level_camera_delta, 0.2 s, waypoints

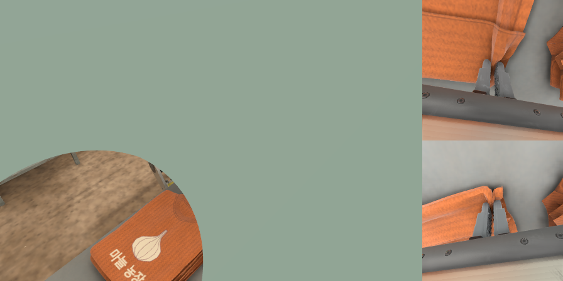R 28 733 667, 0 100 0, -66 0 -75, 6. L -137 733 798, 0 100 -1, -66 -1 -75, 9. Base. Camera 750, -4 56 83, 100 8 0

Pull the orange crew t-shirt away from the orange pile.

R499503500500500500497 L500502500501500500497
